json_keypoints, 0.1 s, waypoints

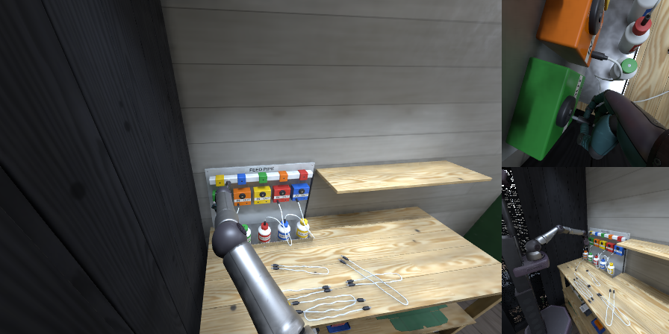R 811 254 231, 47 68 -56, 3 -64 -76, 2, tips 17 34 107, 20 57 109, 7 45 62, -10 44 56, -22 42 51. Base. Camera 35 144 929, 87 -12 -47, -13 -99 0
{"arm": {"points": [754.4, 171.7, 298.3, 810.8, 260.6, 239.7, 811.4, 246.7, 223.2], "thumb": [17.3, 34.2, 106.9], "index": [19.6, 56.6, 108.6], "middle": [6.6, 44.9, 62.4], "ring": [-10.0, 43.5, 56.0], "little": [-22.0, 42.1, 50.8]}, "base": [0.0, 0.0, 0.000]}

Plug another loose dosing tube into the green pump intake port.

{"arm": {"points": [757.8, 171.1, 297.1, 814.5, 259.3, 237.8, 814.9, 246.4, 222.5], "thumb": [18.4, 44.4, 101.7], "index": [21.2, 43.5, 100.1], "middle": [6.6, 45.9, 61.6], "ring": [-10.1, 43.6, 56.0], "little": [-22.2, 42.8, 50.3]}, "base": [0.0, -0.3, 0.001]}
